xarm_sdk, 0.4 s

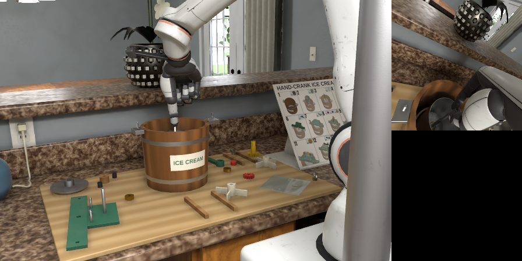R 661 101 203, 5 -2 -100, 89 -44 5, 0, tips 21 56 176, 23 80 177, 9 64 89, -14 60 79, -31 60 72. Base. Camera -346 516 430, 88 -42 -24, -44 -90 -3
arm.set_servo_cartesian([660.5, 101.3, 202.8, 176.9, -0.4, 63.6])
arm.set_gripper_position(0)
arm.move_thumb(21.0, 55.8, 175.7)
arm.move_index(23.2, 79.8, 177.4)
arm.move_middle(9.3, 63.7, 89.5)
arm.move_ring(-14.1, 60.3, 79.3)
arm.move_little(-31.2, 59.9, 72.2)
base.move(0.0, 0.0, 0.0)

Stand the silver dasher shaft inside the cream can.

arm.set_servo_cartesian([660.5, 101.1, 202.6, 176.9, -0.3, 63.6])
arm.set_gripper_position(25)
arm.move_thumb(21.0, 47.5, 176.1)
arm.move_index(22.2, 87.4, 177.6)
arm.move_middle(9.3, 63.7, 91.4)
arm.move_ring(-14.1, 59.3, 80.3)
arm.move_little(-31.2, 58.9, 73.2)
base.move(-0.1, 0.0, 0.0)
